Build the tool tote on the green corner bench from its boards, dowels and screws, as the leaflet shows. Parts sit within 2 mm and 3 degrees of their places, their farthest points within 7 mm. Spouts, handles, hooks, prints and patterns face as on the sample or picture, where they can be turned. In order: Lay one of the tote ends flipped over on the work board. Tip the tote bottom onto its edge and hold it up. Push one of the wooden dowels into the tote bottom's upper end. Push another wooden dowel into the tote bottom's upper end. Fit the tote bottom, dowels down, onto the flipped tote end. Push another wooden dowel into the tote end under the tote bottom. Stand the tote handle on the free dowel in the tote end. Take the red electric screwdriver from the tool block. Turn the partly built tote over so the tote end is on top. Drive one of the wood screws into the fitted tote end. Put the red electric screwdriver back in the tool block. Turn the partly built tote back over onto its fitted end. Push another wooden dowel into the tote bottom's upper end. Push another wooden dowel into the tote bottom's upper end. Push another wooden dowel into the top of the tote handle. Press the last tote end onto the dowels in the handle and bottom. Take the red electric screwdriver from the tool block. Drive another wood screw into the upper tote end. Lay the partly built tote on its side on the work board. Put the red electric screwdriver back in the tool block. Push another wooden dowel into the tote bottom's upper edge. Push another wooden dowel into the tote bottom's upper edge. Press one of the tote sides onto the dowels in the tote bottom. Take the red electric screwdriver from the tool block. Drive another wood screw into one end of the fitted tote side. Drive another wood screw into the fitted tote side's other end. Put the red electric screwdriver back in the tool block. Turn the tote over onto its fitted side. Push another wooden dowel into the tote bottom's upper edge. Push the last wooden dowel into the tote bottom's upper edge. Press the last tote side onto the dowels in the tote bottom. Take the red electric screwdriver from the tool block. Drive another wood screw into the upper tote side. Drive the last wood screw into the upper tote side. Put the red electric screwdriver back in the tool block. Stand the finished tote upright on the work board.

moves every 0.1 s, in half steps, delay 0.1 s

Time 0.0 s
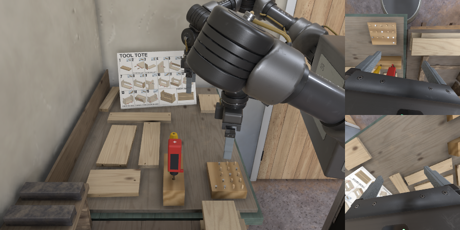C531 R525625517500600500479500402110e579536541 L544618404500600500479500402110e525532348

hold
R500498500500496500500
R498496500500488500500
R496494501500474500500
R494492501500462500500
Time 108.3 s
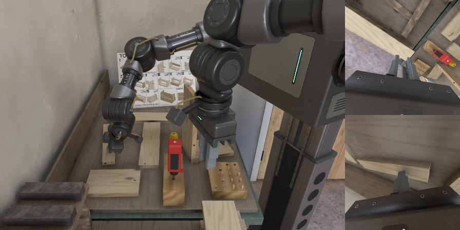C531 R440675471460582540516549414000e476580490 L524598361500600500464500593020e571511325

hold
hold
R498500500
hold
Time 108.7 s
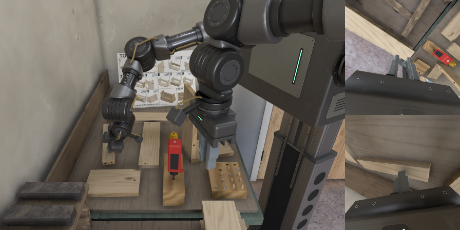C531 R440675471460582540516549414000e476580490 L524598361500600500464500593020e571511325

hold
hold
R500488500e496484501
R500474500e493470497
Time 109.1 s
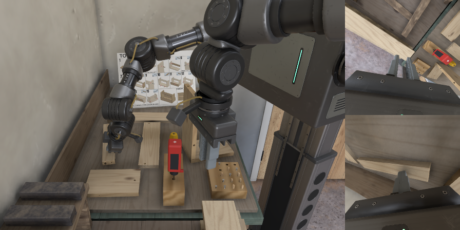C531 R440675471460582540516549414000e476580490 L524598361500600500464500593020e571511325

R498466500e493466495
R500470500e494466499
R500482500e497478495
R500492502e498490500
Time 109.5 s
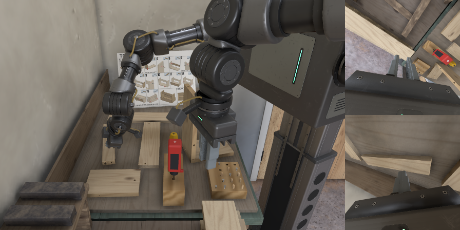C531 R440669471460582540516549414000e474574489 L524598361500600500464500593020e571511325

hold
R500500500
hold
R502500500502498498540
R502500500505492495540
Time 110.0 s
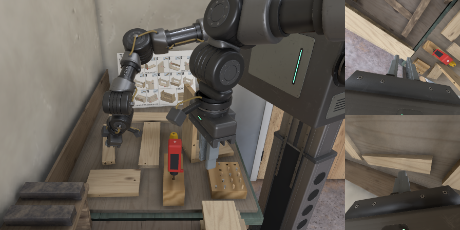C531 R439668471460582540516549414000e474573489 L524598361500600500464500593020e571511325

R500500500508482490540
R498498502513470483540
R499498504519458475540
R499498504524446470500
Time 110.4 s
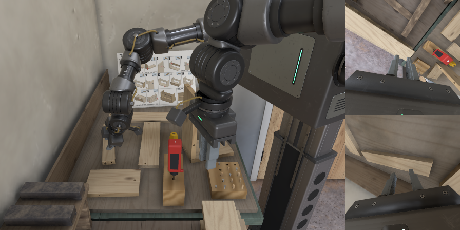C531 R440668471461583540525551418035e474572489 L524598361500600500464500593020e571511325

R499498504527438465500
R499496504529436465500e499478488
R499496504529434463500
R499498504528432461500
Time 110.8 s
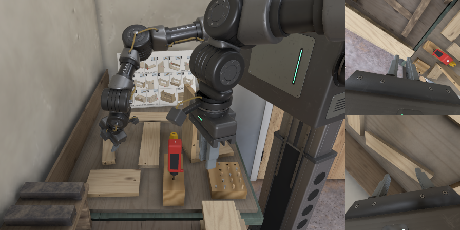C531 R439668472464585539564553444068e474569489 L524598361500600500464500593020e571511325

R499498504526432461500
R499498504526430461500
R499496504527432463500
R499496504525430464500e498492502
